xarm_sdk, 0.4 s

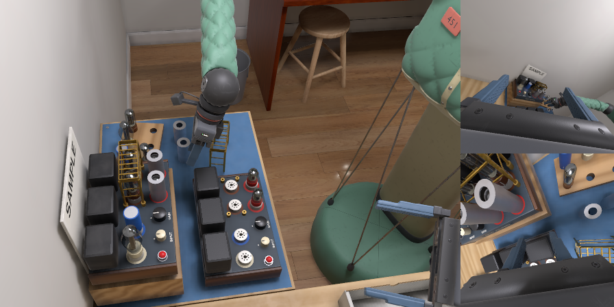R 807 -139 184, 39 6 -92, -43 -87 -24, 49. L 735 369 518, 74 -66 -12, -57 -71 40, 110. Base. Camera 1064 508 1061, -31 -54 -78, -89 45 4
right.set_servo_cartesian([807.0, -139.4, 184.1, -165.4, -18.3, -31.2])
right.set_gripper_position(375)
left.set_servo_cartesian([735.3, 369.1, 518.2, 106.0, -65.1, 33.5])
left.set_gripper_position(850)
base.move(0.0, 0.0, 0.0)

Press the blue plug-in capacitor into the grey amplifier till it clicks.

right.set_servo_cartesian([884.5, -229.0, 189.7, -164.0, -9.6, -57.8])
left.set_servo_cartesian([735.3, 369.1, 518.2, 106.2, -65.1, 33.3])
